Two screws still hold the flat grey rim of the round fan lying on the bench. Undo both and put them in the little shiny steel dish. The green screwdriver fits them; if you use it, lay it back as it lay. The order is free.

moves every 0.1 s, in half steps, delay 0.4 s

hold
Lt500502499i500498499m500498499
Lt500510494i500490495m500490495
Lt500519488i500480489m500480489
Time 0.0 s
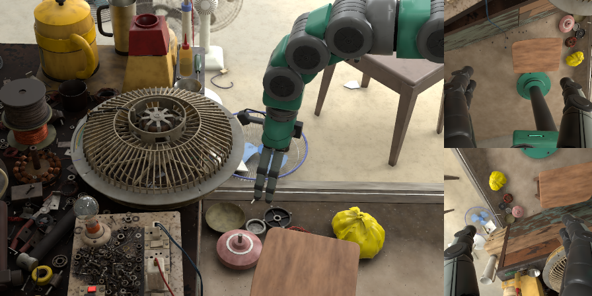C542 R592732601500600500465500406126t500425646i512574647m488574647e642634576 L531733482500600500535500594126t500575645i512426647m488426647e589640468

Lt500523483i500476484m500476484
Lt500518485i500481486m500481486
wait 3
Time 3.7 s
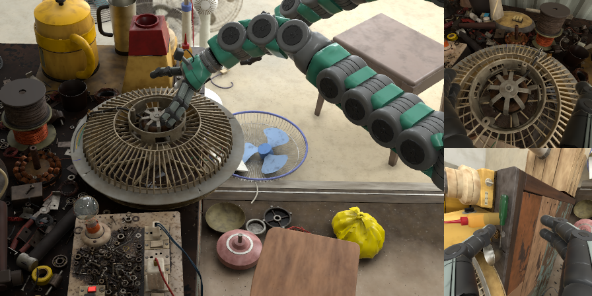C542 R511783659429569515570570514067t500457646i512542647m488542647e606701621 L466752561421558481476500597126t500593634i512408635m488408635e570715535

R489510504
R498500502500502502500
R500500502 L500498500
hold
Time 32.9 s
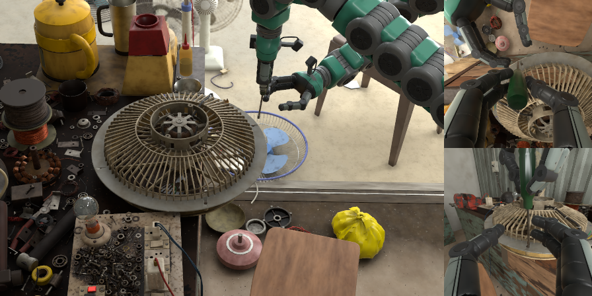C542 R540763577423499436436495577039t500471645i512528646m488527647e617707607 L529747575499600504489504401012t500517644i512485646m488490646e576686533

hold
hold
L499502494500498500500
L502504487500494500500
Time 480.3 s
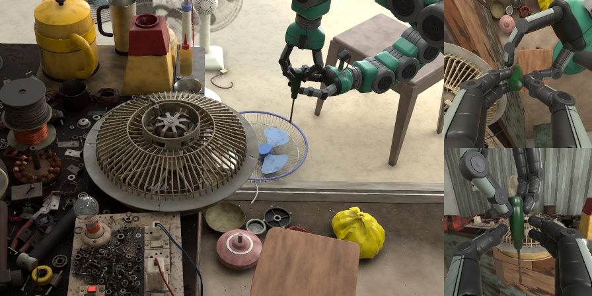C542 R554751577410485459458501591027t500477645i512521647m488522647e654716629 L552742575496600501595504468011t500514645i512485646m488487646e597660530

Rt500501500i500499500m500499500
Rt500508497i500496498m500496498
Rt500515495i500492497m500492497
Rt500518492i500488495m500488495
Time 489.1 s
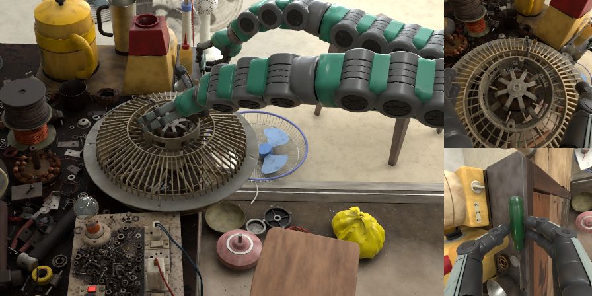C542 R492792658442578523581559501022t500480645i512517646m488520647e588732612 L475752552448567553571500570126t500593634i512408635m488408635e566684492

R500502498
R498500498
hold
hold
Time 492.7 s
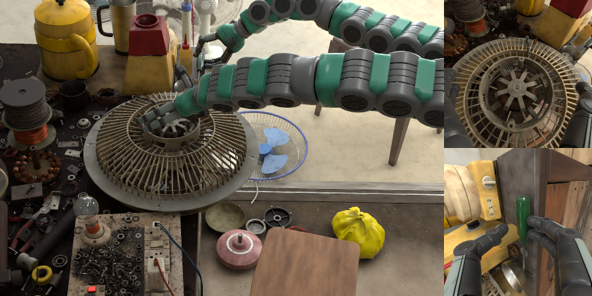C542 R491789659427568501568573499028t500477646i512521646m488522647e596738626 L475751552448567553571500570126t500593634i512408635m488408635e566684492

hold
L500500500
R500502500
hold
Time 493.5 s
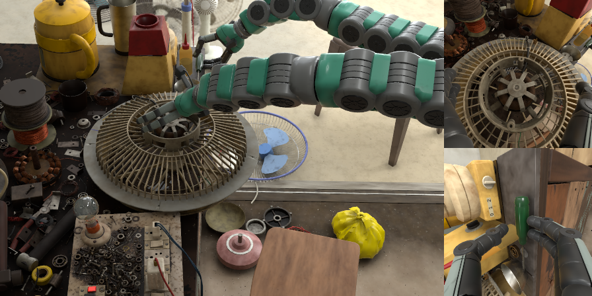C542 R491789659427568502568573499028t500477646i512522646m488522647e596737626 L475752552448567553571500570126t500593634i512408635m488408635e566684492

R526480497t500486500i500515500m500514500
R541468500t500483500i500518500m500517500
R549454501t500482500i500518500m500518500
R555446502i500513500
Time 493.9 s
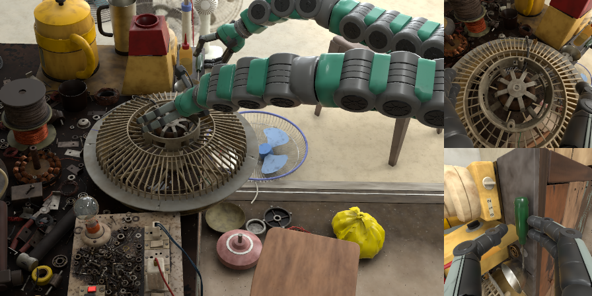C542 R492788659427568501568573499035t500473646i512525647m488525647e597731627 L475752552448567553571500570126t500593634i512408635m488408635e566684492

R560442497 L500502500t500497502i500503502m500504503
R570438493 L500510500t500496503i500504503m500505504e503512506
R576440482 L500520500t500496503i500505504m500505504
R583442478 L500530502t500497503i500505504m500505504
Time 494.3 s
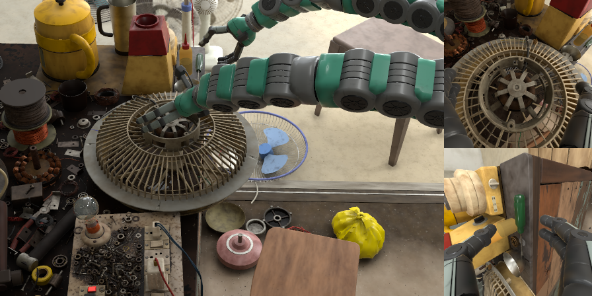C542 R502780659426568502568574499075t500453646i512545647m488545647e604711628 L475752552448567553571500570126t500593634i512408635m488408635e566684492

R589442475 L500540500t500497503i500505504m500504503
R594442472 L500538500t500501500i500502501m500501501
R596440470e563410466 L500534500t500495503i500505503m500505503
R596440472e567414465 L500522500t500497501i500501500m500501500
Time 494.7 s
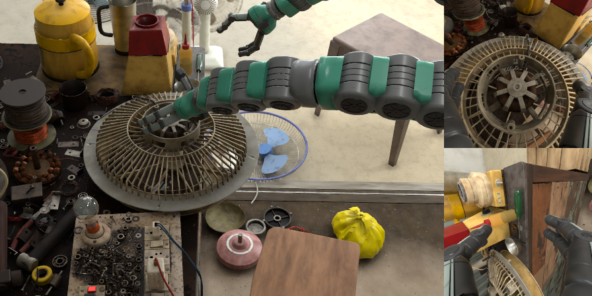C542 R517768657426567502567574499080t500451646i512548647m488547647e615690625 L475755552448567553571500570126t500589637i512412638m488413639e566687493

R597442474e567422469 L500514500t500496503i500503502m500503502
R575448478 L500506500t500496503i500505503m500505503
R550462486 Lt500496503
R525484491 L500502500t500494503i500505503m500505503
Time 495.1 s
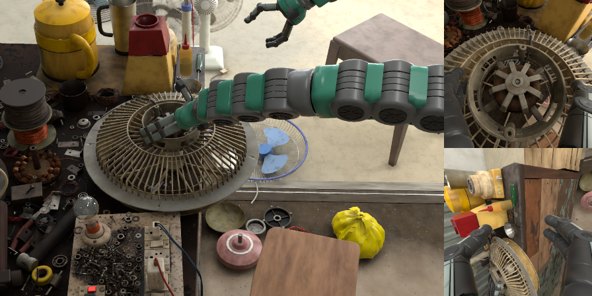C542 R538757652426567503567574499080t500451646i512548647m488548647e628671618 L475762552448567553571500570126t500585639i512417641m488417641e565692494

R507492497 Lt500499500i500505503m500500499
Lm500500499
L500502500t500495502i500503501m500505502
Lt500482507i500512504m500514506
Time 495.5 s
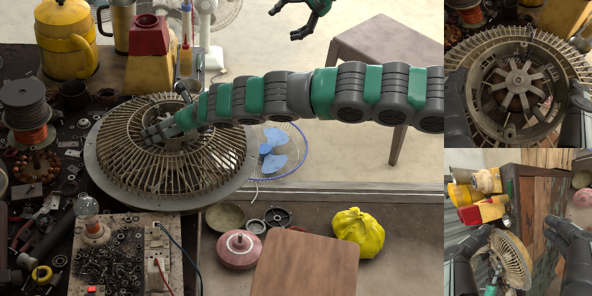C542 R550749648427568502568573499080t500451646i512548647m488547647e638662615 L475763552448567553571500570126t500582642i512421644m488420643e565692494

Lt500471509i500521506m500523508
L500502500500500500500t500468509i500524507m500525508
L500502500t500470508i500524506m500525507
hold
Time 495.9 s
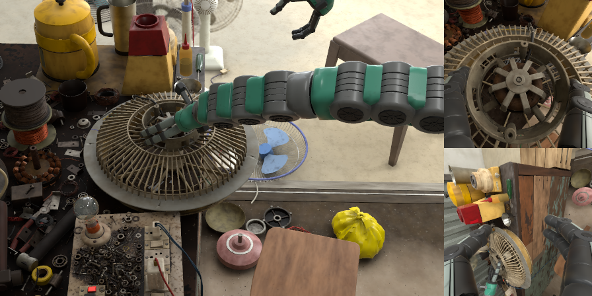C542 R550749648427568501568573499080t500451646i512548647m488547647e638661615 L475763552448567553571500570126t500580642i512423645m488422644e565692494

R500502498
hold
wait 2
L500500500
L500496500
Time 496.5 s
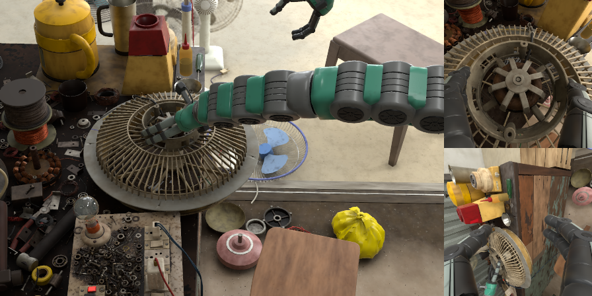C542 R550749648427568501568573499080t500451646i512548647m488547647e638662615 L475763552448567553571500570126t500577643i512424645m488423644e566692494

L500494498
L500492498
L498492500500496502500
L496492503500490502500
L493492505500484500500
L489492506498478500500
L487494505498474500500
L489494506500474500500
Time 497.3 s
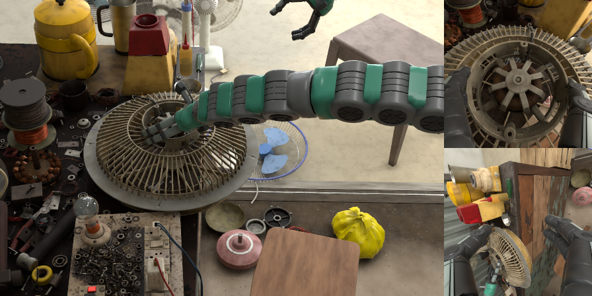C542 R550749648427568501568573499080t500451646i512548647m488547647e638662615 L475763552447567552570500571126t500577643i512424645m488423644e566692494

L491496508500476500500
L491494508498476502500
L493494507498480500500
L494494503498486500500
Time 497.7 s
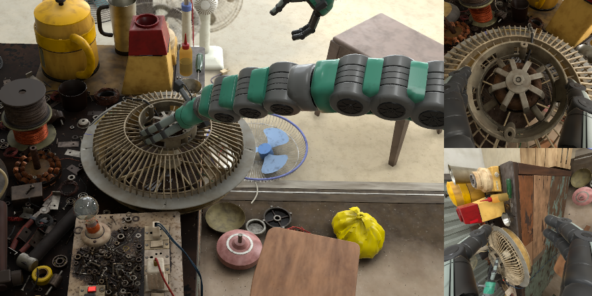C542 R550749648427568501568573499080t500451646i512548647m488547647e638662615 L472763553441567544559499581126t500577643i512425645m488423644e567690499

hold
hold
hold
hold
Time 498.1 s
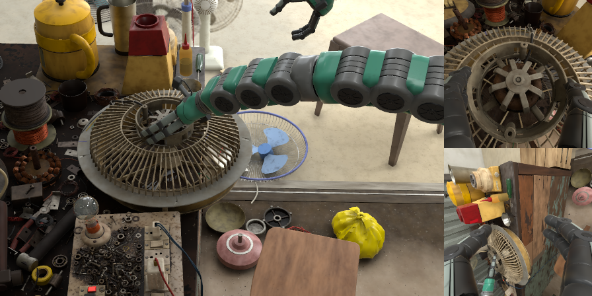C542 R550749648427568501568573499080t500451646i512548647m488547647e638662615 L470762555435567535547499588126t500577643i512425645m488423644e569691506

L498494502498494500500
L497496505498490500500
L495496505498484500500
L491496506498478500500
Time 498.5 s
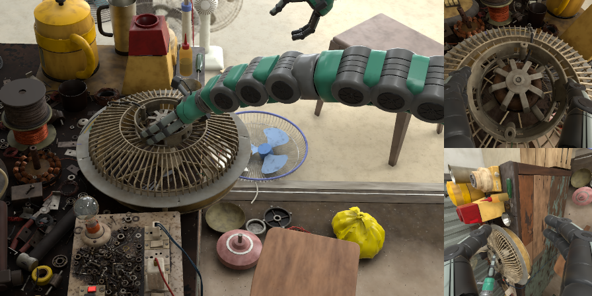C542 R550749648427568501568573499080t500451646i512548647m488547647e638662615 L470762554434567534545499589126t500577643i512425645m488423644e569692506

L491496506498474500500
L491494506498474502500
L491494506498474502500
L494494509498474500500
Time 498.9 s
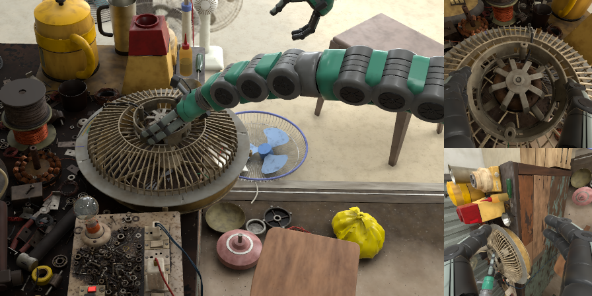C542 R550749648427568501568573499080t500451646i512548647m488547647e638662615 L469763555431567528537499593126t500577643i512425645m488423644e572696512

L493494507498478502500
L497496507498484502500
L500502502
L500500500
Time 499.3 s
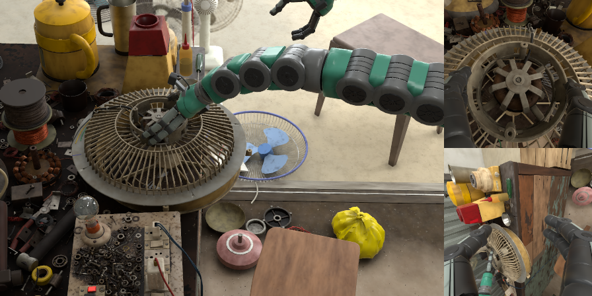C542 R550749648427568501568573499080t500451646i512548647m488547647e638662615 L466762556428567516520499598126t500577643i512425645m488423644e575705523

L500500500498498500500
hold
hold
L500502500
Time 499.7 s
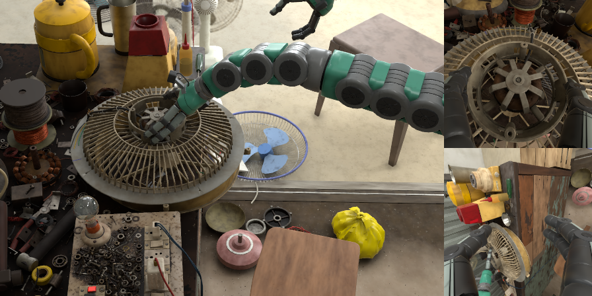C542 R550749648427568501568573499080t500451646i512548647m488547647e638662615 L466762557426567511514499599126t500577643i512425645m488423644e577711528

Lt500479506i500518505m500519506
Lt500493503i500506503m500506503
Lt500501500i500499500m500499500
Lt500501500i500499500m500499499
Lt500501500i500499500m500499499
Lt500501500i500498499m500498498
Lt500505497i500494496m500494496
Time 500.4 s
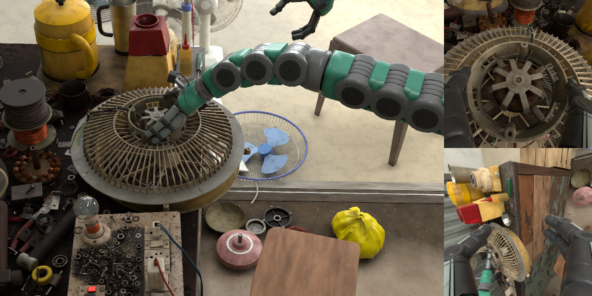C542 R550749648427568501568573499080t500451646i512548647m488547647e638662615 L466763557426567511513499599126t500578643i512424645m488422644e577711528

Lt500510493i500488492m500488492
Lt500510493i500490493m500489493
Lt500505496i500494496m500494496
Lt500501499i500499499m500499499
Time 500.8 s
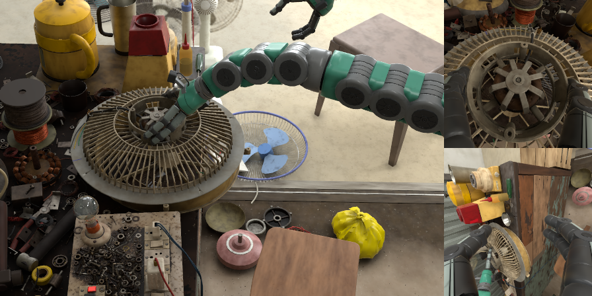C542 R550749648427568501568573499080t500451646i512548647m488547647e638662615 L466763557426567510513499599126t500581642i512421644m488420642e577711528

Lt500499501m500502502
L502498500m500503502
L502492500
L504482499
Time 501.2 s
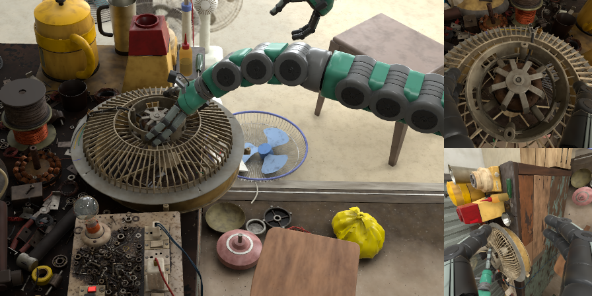C542 R550749648427568501568573499080t500451646i512548647m488547647e638662615 L466763557426567510513500599126t500590636i512412638m488410636e577712528

L508466499
L514452497
L528446497
L544446496
L562448492
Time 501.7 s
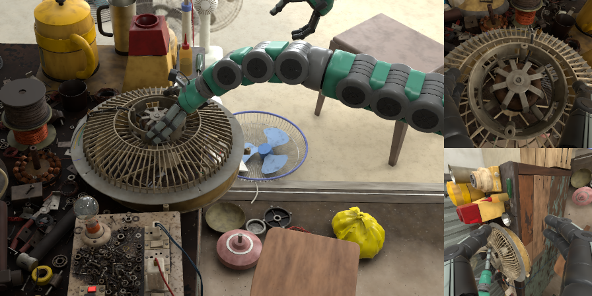C542 R550749648427568501568573499080t500451646i512548647m488547647e638662615 L467760557426567510513500599126t500589637i512412638m488412638e578709528

L570452491
R500500500 L555466490
L530482486
L513488483e517490493
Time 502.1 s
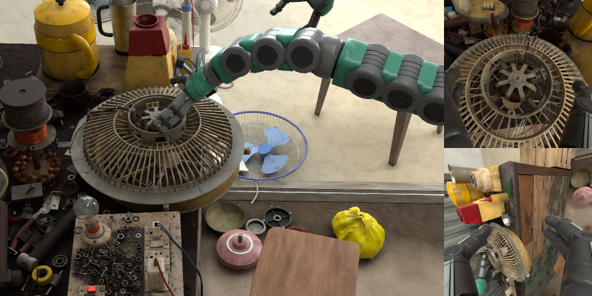C542 R550749648427568501568573499080t500451646i512548647m488547647e638662615 L473749556426567510513499599126t500589637i512412638m488412638e587701528

L512490486498498500500e512478488
L513494483e508468480
L513498481500498498500e505460471
L514498485500500498500e499452460
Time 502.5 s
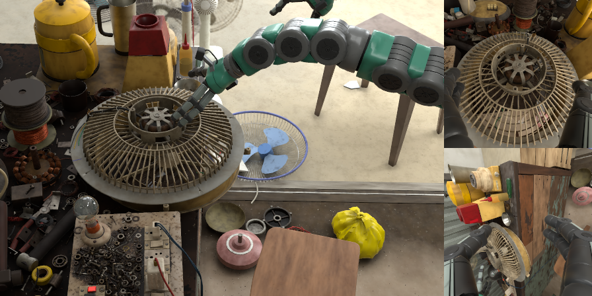C542 R550749648427568501568573499080t500451646i512548647m488547647e638662615 L483744553426567510513499599126t500589637i512412638m488412638e595698526

L514494489e493448454
L514492489e491452451
L514492485e488456445
L514496475e481456432
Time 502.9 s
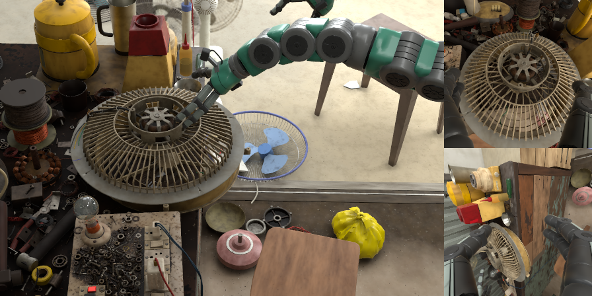C542 R550749648427568501568573499080t500451646i512548647m488547647e638662615 L485743550426567509512500599126t500589637i512412638m488412638e596690521

L512492465e479458421
L513494463e478464417
L515496461e479470421
L514496457e481474422
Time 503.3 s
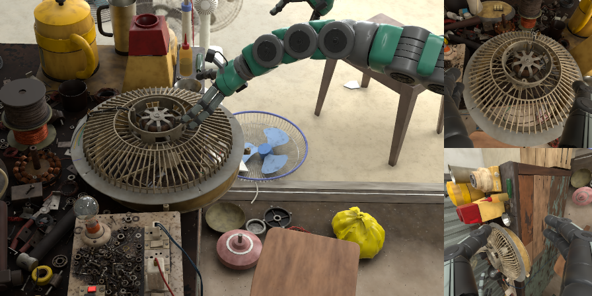C542 R550749648427568501568573499080t500451646i512548647m488547647e638662615 L488741547426566509512501599126t500589637i512412638m488412638e594682510

L515496452e485478419
L522496435e485478401
L529494417e490478382
L533492402e496480369
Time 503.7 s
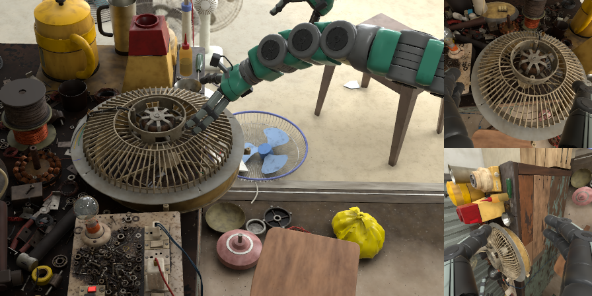C542 R550749648427568501568573499080t500451646i512548647m488547647e638662615 L491740540425566509512501599126t500589637i512412638m488412638e591676495

L537492391e503482367
L539492383e513484365
L541492380e522486368
L541492380e529488374
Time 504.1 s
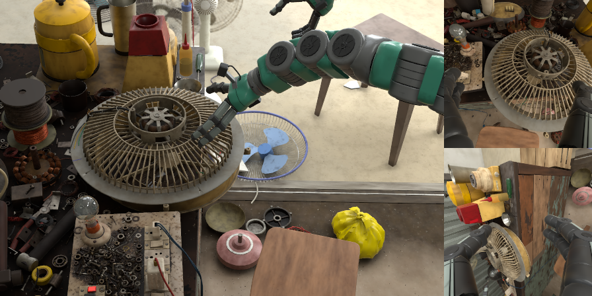C542 R550749648427568501568573499080t500451646i512548647m488547647e638662615 L496738527425566509513500599126t500589637i512412638m488412638e589672473

L539494381e537488381
L535492394e536484402
L528498420499500496500e530476433
L517502448e520474464
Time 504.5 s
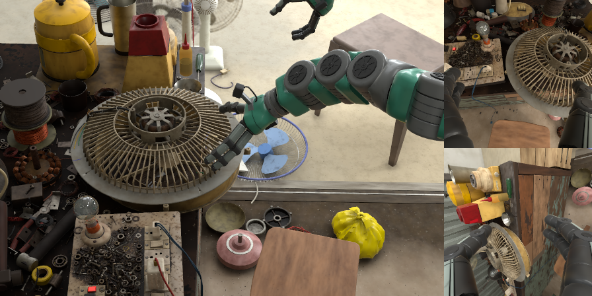C542 R550749648427568501568573499080t500451646i512548647m488547647e638662615 L504736504425565509513500599126t500589637i512412638m488412638e593669447

L508506476e508484486
L500504490
L499504496
hold
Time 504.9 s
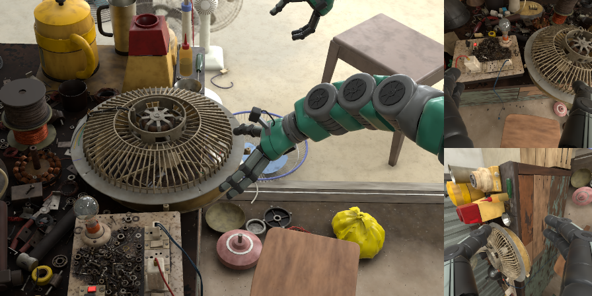C542 R550749648427568501568573499080t500451646i512548647m488547647e638662615 L510733486425565509513500599126t500589637i512412638m488412638e600665432

hold
hold
L500502498
hold
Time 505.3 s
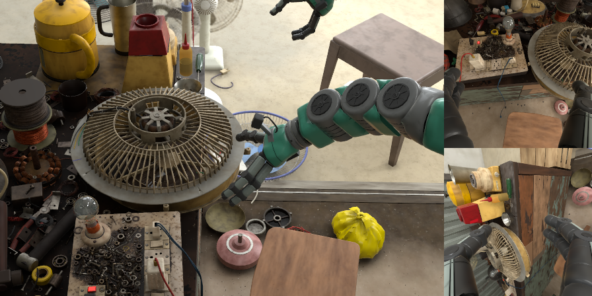C542 R550749648427568501568573499080t500451646i512548647m488547647e638662615 L511734484426566509513500599126t500589637i512412638m488412638e600664432

L500502500
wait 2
R502504487499498506500t500503500i500498500m500498500 L494502511t500502498i500498498m500498498e495484517
R501512473498496513500t500504500i500499500m500499500 L489504527500502500500t500504497i500496497m500496497e487474539
R503522453496494521500t500509500i500494500m500494500e536526528 L480506546e478480557
R504530436495492527500t500500499i500499500m500499500e543542533 L471506564502502500500e471500560
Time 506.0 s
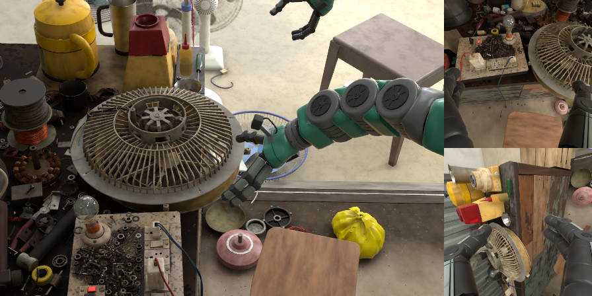C542 R550749648427568501568573499080t500451646i512548647m488547647e638662615 L511734484426567509513500599126t500589637i512412638m488412638e599665432

R505532430494492532500t500505500i500495500m500495500e548558540 L469506573e469512565
R504530432495492529500t500497500i500501500m500501500e549570542 L471508573500502500500
R504530434495490529500e544582541 L471510571
R504534424494490534500e534596538 L468510579498504502500
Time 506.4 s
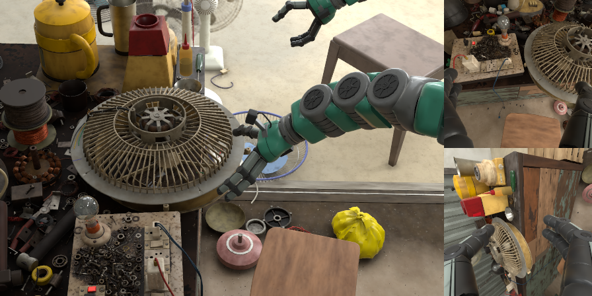C542 R550753639418557497557582500070t500457646i512544647m488544647e645666620 L507735493427567510514500599126t500593634i512409635m488409635e595661442

R503536420495490538500 L463510584
R503540420495490538500 L462512589500504502500
R505542420495490540500 L460510589
R505538420496492542500 L462510591500502502500
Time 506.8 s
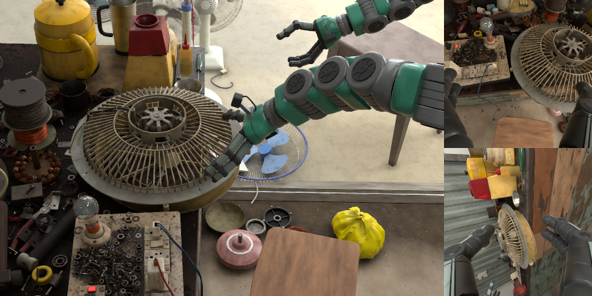C542 R551760622407535490535594500073t500454646i512545647m488545647e654683628 L499738510427568512516500599126t500593634i512408635m488409635e590663458

R507542417493494540500 L462512589498502502500
R505540418494494542500 L459510587
R505542418496494542500 L460512589501504504500
R503542418495494540500e423624468 L459512587
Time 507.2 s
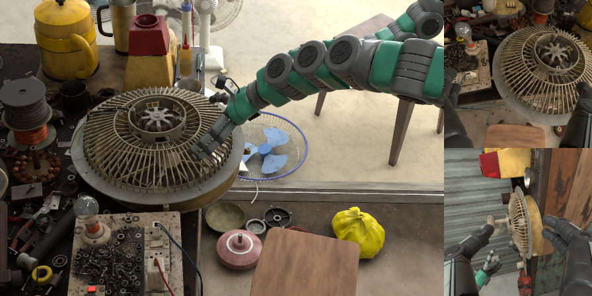C542 R551766607402512485513599499074t500454646i512545647m488545647e653706631 L492740526428568513518500598126t500593634i512408635m488409635e585666478

R497540419495496538500e416616455 L458510579501502504500
R484540428495496529500e426602445 L457518565498502502500
R474542436498498521500e442584440 L454522547
R461542442e445558433 L448522528
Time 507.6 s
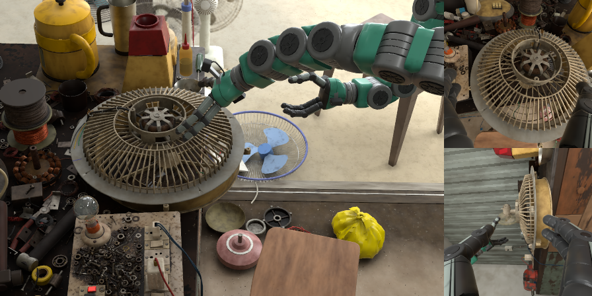C542 R551773590403486482486599496074t500454646i512545647m488545647e642730627 L485742544428568515520499598126t500593634i512408635m488409635e583671500

R452542448e444540427 L450530516
R450540452e445530425 L449526508
R455538456 L454528507
R465530466 L466520504
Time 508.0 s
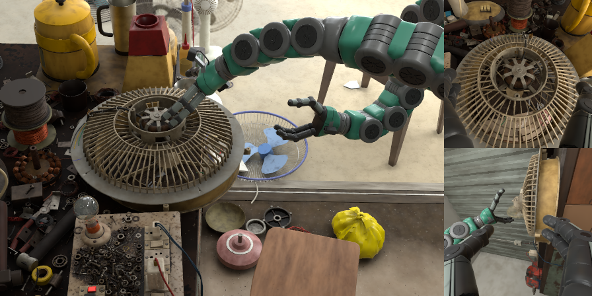C542 R546781577406471480472596495074t500454646i512545647m488545647e628746616 L476746555428568515521500598126t500593634i512408635m488409635e578680514

R475518476 L478514500
hold
hold
R500500500
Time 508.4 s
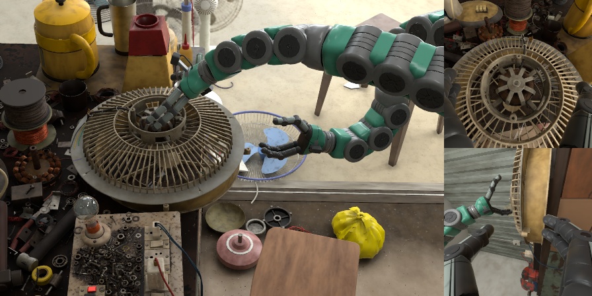C542 R537788569407470480471596495074t500454646i512545647m488545647e618752602 L467751557428567515521500598126t500593634i512408635m488409635e572689519

hold
L500504500t500494504i500504503m500503503
L500510500t500493505i500505504m500505504
L500522500i500505504
L500534500t500496503i500505504m500506504
